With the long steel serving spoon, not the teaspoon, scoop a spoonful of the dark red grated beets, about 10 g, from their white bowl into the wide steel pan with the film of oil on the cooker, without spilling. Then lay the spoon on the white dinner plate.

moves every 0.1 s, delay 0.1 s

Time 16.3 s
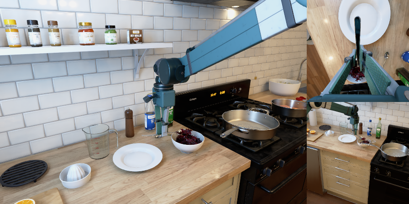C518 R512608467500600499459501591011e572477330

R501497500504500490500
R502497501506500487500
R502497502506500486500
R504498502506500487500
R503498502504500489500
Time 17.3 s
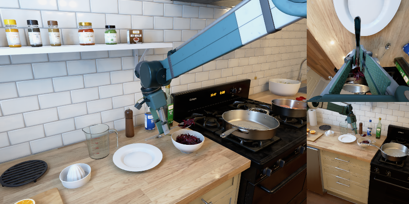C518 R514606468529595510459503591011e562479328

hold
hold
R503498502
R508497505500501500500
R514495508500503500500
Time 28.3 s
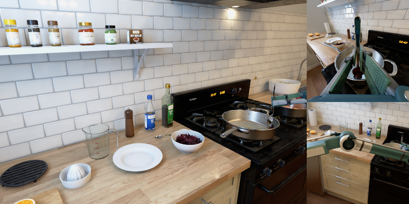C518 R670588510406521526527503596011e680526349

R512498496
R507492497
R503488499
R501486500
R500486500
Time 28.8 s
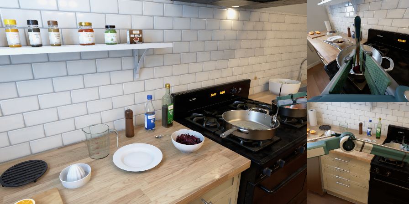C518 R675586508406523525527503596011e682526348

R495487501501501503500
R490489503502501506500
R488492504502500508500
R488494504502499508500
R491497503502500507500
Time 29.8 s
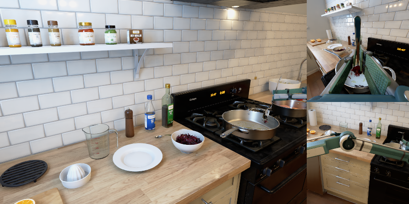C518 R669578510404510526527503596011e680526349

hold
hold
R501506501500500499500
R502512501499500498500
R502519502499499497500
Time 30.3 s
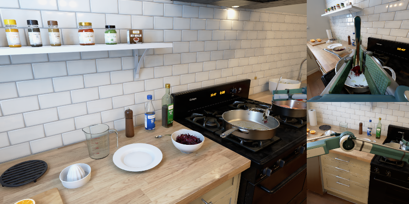C518 R669579510404511526527502596011e680527349

R502523503499499496500
R500522504499499496500
R497517502
R495513502
R494511502500501499500
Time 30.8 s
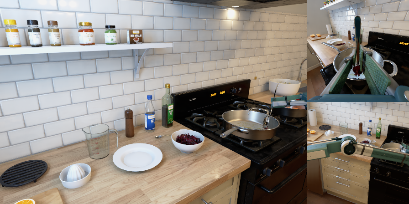C518 R669590512404517524525503597011e680537350

R491508503
R489505503
R487503504
R486500504
R486499504
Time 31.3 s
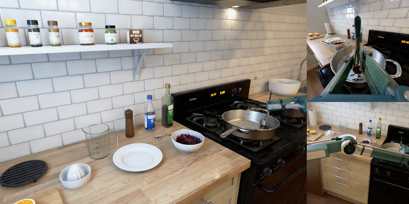C518 R663594514405517525526503597011e677537352

R487497503
R489490501500499502500
R491481499501499503500
R493476497501499503500
R493475497501499504500
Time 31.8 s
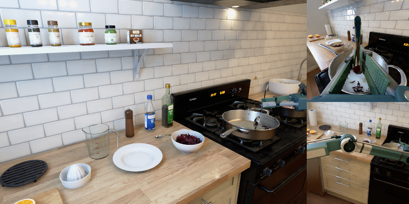C518 R658590515404515524525503597011e675534352

R495481498501499504500
R497488499
R498494499
hold
R500500500500500501500
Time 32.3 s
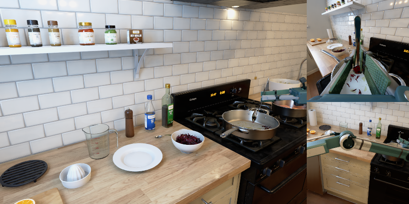C518 R655581514403511523524502597011e673528352

hold
hold
hold
hold
hold
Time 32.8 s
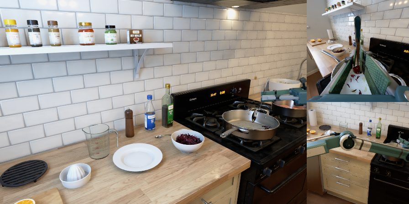C518 R655581514403511523524503597011e673528352

hold
hold
hold
hold
hold
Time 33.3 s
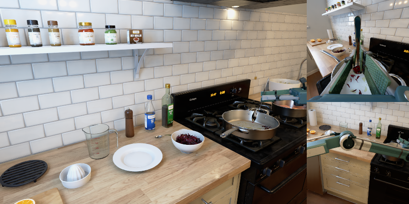C518 R655581514403511523524503597011e673528352

hold
hold
hold
hold
hold
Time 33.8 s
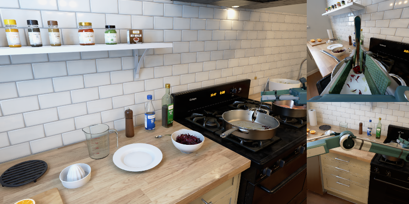C518 R655581514403511523524503597011e673528352

hold
hold
R492496501499499496500
R483492503498498492500
R472489504497498487500
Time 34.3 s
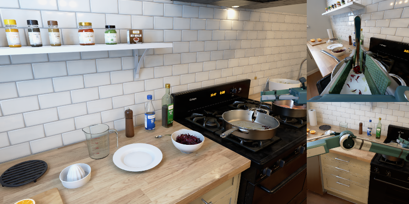C518 R654580514403513522523503597011e673527352

R467488505496498483500
R462488504496498481500
R463490504497498481500
R463492504497498482500
R462494503497498482500
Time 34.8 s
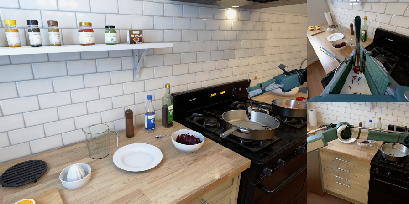C518 R636574517411543515518504598011e660513352

R462496502497498482500
R463497502497498482500
R462499501497497482500
R461501500498497482500
R460503497498496482500
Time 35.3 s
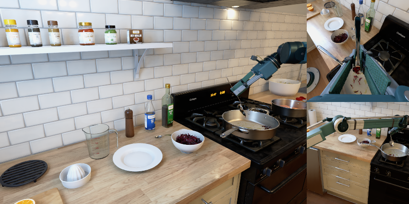C518 R612573518434575505514506599011e639507354

R458505494498495482500
R456507491499494483500
R454507487499493483500
R453508483500492483500
R452509481500491483500
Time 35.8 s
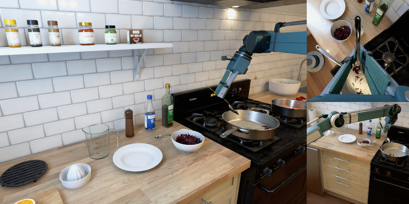C518 R591576515459591497506506600011e622505355

R453510478500490483500
R454512477500490484500
R454512476501490484500
R454513476502490485500
R454514474502490486500
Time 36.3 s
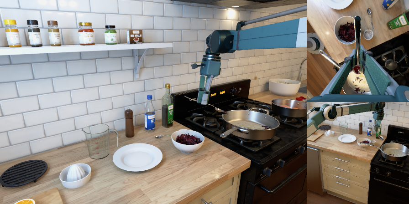C518 R562583502493600494487505599011e595492347

R455514474502491488500
R454514474502491490500
R454515474501491491500
R455515474501492492500
R455514475501493493500
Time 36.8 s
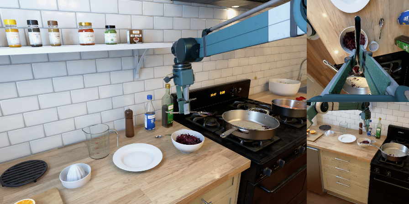C518 R539590489513599499472504596011e580486339

R455513474501493495500
R454514475501493496500
R454514475501493497500
R453514475501493497500
R454514475501493497500
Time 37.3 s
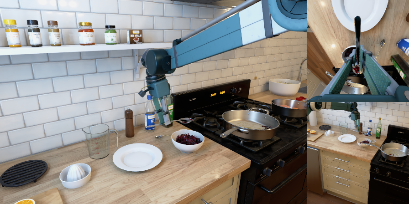C518 R513598475523597505459505591011e564484332

R455515475501493497500
R457516477502493497500
R459518478502494498500
R463524481501495498500
R468529484500496499500
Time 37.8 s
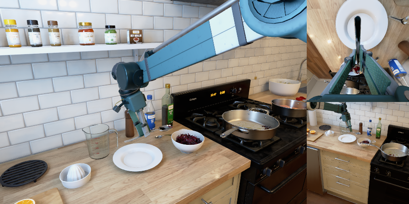C518 R488607462528595513447504585011e550486325

R477534489500497500500
R486536494
R491532498
R495524499
R498515499500500500500
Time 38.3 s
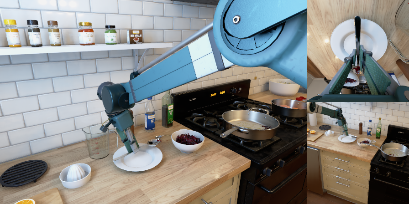C518 R475627457529595515444505582011e541498326

R499509499
hold
hold
hold
R500500500
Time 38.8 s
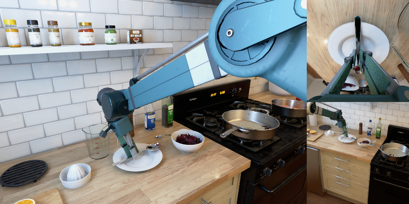C518 R475631457529595515444504582011e541499326

R500500500500500500528
hold
hold
hold
hold
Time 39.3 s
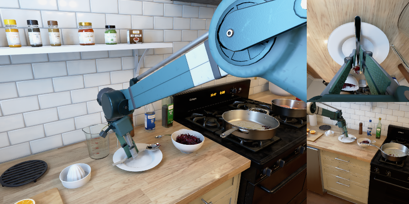C518 R475631457529595515444504582026e541499326

hold
R500499500
R500495500
R500489500
R500479500
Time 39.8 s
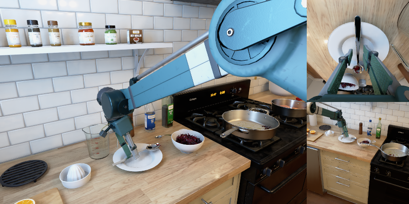C518 R475629457529595515444505582040e541498326

R501469499
R504461495
R507458489
R510458483
R513458478
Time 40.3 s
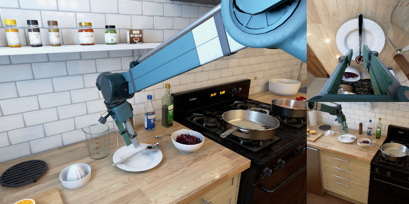C518 R477612454529595515444504582040e544487321

R514461477
R514466478
R510477484
R506486491
R502495497
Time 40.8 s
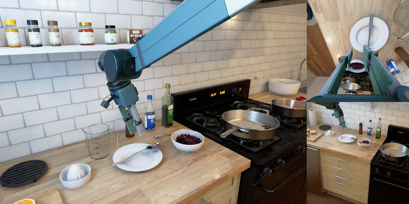C518 R484592443528595516443503582040e552466310

R500499499
hold
R500500500
hold
hold
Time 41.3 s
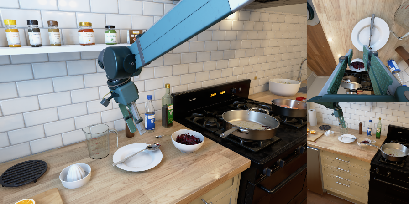C518 R484591442529595515444504582040e552465310

hold
hold
hold
hold
hold
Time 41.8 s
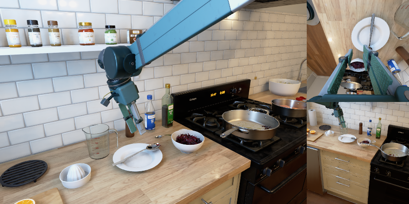C518 R484591442529595515444504582040e552465310

hold
hold
hold
hold
hold
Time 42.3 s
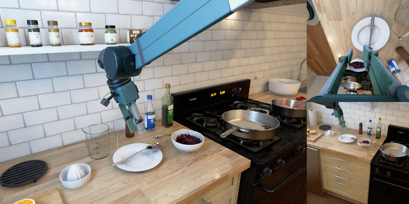C518 R484591442529595515444504582040e552465310

hold
hold
hold
hold
hold
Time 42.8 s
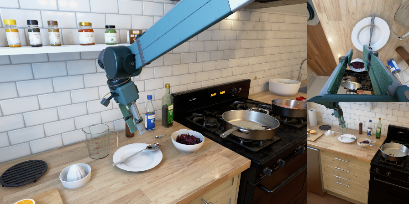C518 R484591442529595515444504582040e552465310

done
